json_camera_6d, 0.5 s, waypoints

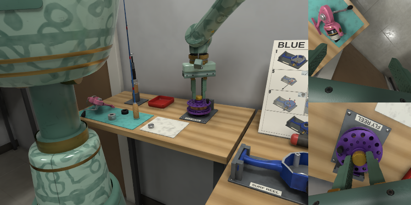R 165 -27 838, 7 94 34, -100 8 -1, 24. L -348 -148 915, 7 94 34, -100 7 1, 110. Base. Camera 355, -7 -94 -34
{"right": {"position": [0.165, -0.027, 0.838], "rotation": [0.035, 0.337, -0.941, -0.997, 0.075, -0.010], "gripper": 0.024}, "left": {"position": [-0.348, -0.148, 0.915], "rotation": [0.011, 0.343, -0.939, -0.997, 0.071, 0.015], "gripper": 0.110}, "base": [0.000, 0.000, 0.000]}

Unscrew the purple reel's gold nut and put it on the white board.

{"right": {"position": [0.166, -0.028, 0.838], "rotation": [0.907, 0.086, -0.413, -0.417, 0.335, -0.845], "gripper": 0.000}, "left": {"position": [-0.348, -0.149, 0.915], "rotation": [0.011, 0.343, -0.939, -0.997, 0.071, 0.015], "gripper": 0.110}, "base": [0.000, 0.000, 0.000]}
